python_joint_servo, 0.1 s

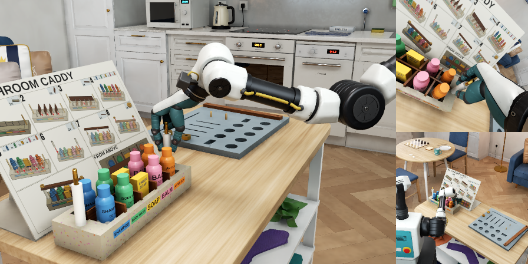R joints 51 -4 61 -24 -75 38, 692 -242 100, 6 4 -100, 82 -57 3, 10, tips 14 32 125, 24 57 127, 6 56 126, -10 43 56, -22 42 51. Torso joints 294. Base. Camera 727 643 429, -11 -94 -32, -99 12 -1
arm.servo_j([0.894, -0.078, 1.072, -0.410, -1.310, 0.660])
arm.gripper.move(0.010)
arm.move_thumb(0.014, 0.032, 0.125)
arm.move_index(0.024, 0.057, 0.127)
arm.move_middle(0.006, 0.056, 0.126)
arm.move_ring(-0.010, 0.043, 0.056)
arm.move_little(-0.022, 0.042, 0.051)
torso.move(0.294)
base.move(0.000, 0.000, 0.000)

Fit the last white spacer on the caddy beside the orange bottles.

arm.gripper.move(0.018)
arm.move_thumb(0.014, 0.027, 0.125)
arm.move_index(0.024, 0.062, 0.127)
arm.move_middle(0.006, 0.061, 0.126)
arm.move_ring(-0.011, 0.043, 0.056)
arm.move_little(-0.021, 0.041, 0.051)
